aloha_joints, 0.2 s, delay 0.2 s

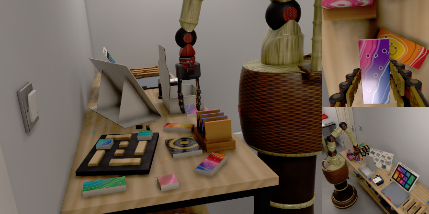R joints -7 11 37 118 -2 14 91, 409 45 924, 0 -1 -100, 99 14 -1, 49. Torso joints 324. Base. Camera 451 1271 1307, 6 -95 -29, -100 -4 -8
[-0.124, 0.194, 0.644, 2.054, -0.036, 0.251, 1.587, 0.37, 0.324, 0.000, 0.000, 0.000]

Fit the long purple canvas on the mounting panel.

[-0.221, 0.249, 0.545, 1.904, -0.012, 0.443, 1.709, 0.31, 0.324, 0.000, 0.000, 0.000]
